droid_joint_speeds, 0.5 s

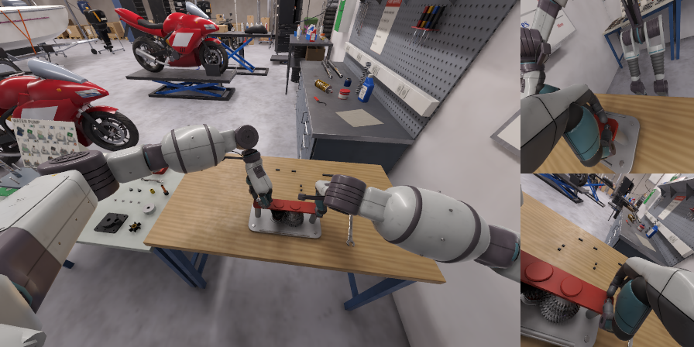R joints 68 53 -73 130 28 -88 79, 569 -162 110, -1 -3 -100, 99 -12 0, 5, tips 24 39 133, 26 77 136, 9 54 91. L joints 83 39 -80 98 109 -82 -81, 568 67 113, 0 1 -100, 72 69 1, 6, tips 24 -39 134, 26 -77 135, 9 -55 92. Torso joints 530. Base. Camera 159 10 670, 71 9 -70, 12 -99 0

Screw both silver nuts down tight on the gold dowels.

[0.23, 0.24, -0.17, -0.23, 0.95, 1.08, -1.83, 0.96, 0.000, 0.000, 0.000, 0.000, 0.000, 0.000, 0.000, 0.000, 0.002, -0.07, 0.33, -0.02, 0.44, -0.66, 0.85, 1.63, 0.95, 0.000, 0.000, 0.000, 0.000, 0.000, 0.000, 0.001, 0.001, 0.002, 0.000, 0.000, 0.000, 0.000]
